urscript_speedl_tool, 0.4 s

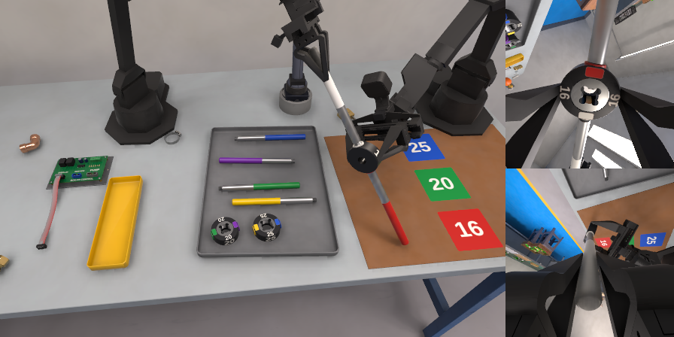R 120 319 505, 48 77 -41, 27 31 91, 15. L 203 456 436, -60 -2 -80, 68 -53 -50, 59. Camera 647, -2 75 67, 100 2 0

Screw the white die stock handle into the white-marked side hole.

speedl(in_tool([0.002, -0.005, 0.000, 0.03, 0.00, 2.11]), a=5) # right
rq_move(234) # right
speedl(in_tool([0.000, 0.000, 0.000, 0.00, 0.00, 0.00]), a=5) # left
rq_move(65) # left
